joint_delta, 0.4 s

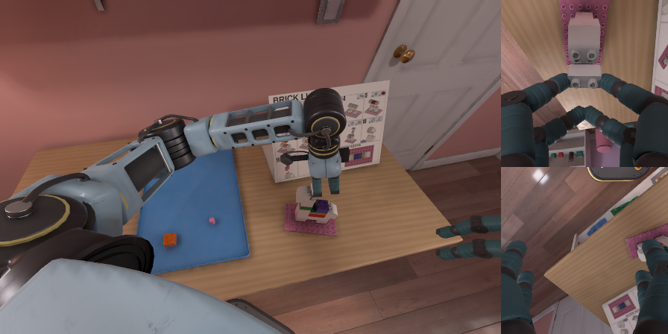R joints 99 70 -79 129 105 -103 -29, 358 -241 320, 0 0 -100, 0 100 0, 112, tips 19 -66 131, 19 66 131, -19 66 131, -19 -66 131. L joints 62 25 -63 103 -113 93 91, 464 13 199, 10 -24 -96, 92 39 0, 25, tips 19 20 129, 19 -20 130, -19 -5 125, -19 5 126. Torso joints 731. Base. Camera 120 34 644, 54 30 -79, 48 -88 0

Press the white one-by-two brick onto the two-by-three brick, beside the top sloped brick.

Ri500500500m500500500 L494502498503495489496486t500475489i500539477m500520486r500479486 B500500500
